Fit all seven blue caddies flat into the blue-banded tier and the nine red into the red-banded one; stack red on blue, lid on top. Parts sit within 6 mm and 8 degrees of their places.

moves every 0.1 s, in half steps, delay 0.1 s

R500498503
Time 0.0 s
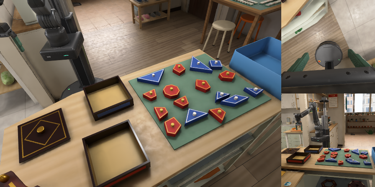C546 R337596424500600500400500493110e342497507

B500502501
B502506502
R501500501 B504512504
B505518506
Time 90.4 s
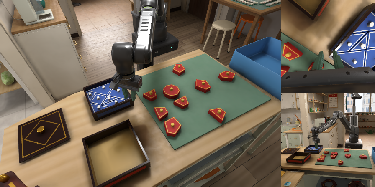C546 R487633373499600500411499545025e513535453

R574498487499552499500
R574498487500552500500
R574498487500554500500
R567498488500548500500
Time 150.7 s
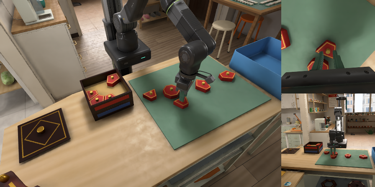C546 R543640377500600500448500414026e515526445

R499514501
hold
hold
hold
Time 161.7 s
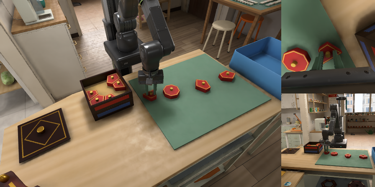C546 R507643391500600500400500500025e497514450

hold
hold
R499498501
R499488501
R499474501
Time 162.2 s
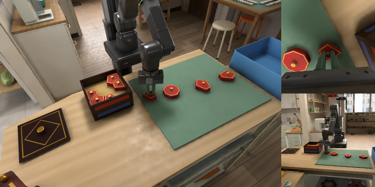C546 R507643391500600500400500500012e497514450

R499452501
R497432503
R490422504
R477422508500502500500
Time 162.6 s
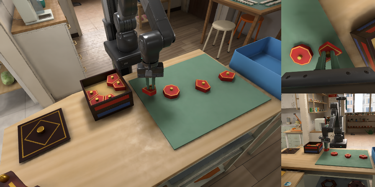C546 R506629391500600499400500500012e493508459

R452426514
R428432518
R411452520500502500500
R405474523
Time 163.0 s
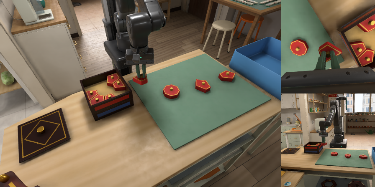C546 R491615394501600499400501501012e484501469

R405488523501502501500
R405496523501502501500
R405500523
R406500524500502500500
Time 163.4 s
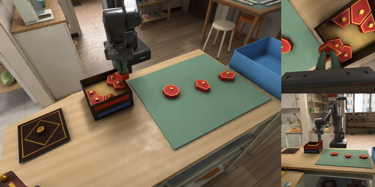C546 R470614399501600500400501502012e476499472

R405502523
R408506523500502503500
R422514520500502503500
R438518516
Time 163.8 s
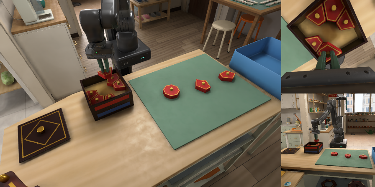C546 R450616403501600500400501504012e469499473

R460514511500502500500
R479506507
R493502504
hold
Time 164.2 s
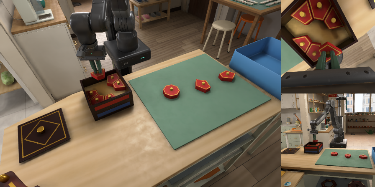C546 R444618405501600500400501505012e467499472

R501498501
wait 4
R504498501
hold
hold
